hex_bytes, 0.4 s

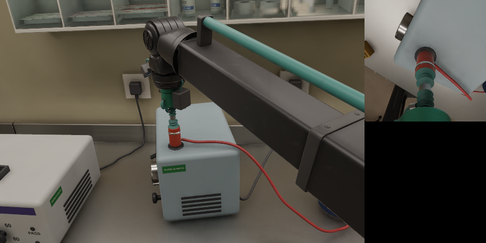R -44 341 642, 0 100 0, 67 0 75, 0. Camera 581, -3 46 89, 100 7 0

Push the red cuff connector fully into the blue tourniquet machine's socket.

7FE80A8E5800800800FFF
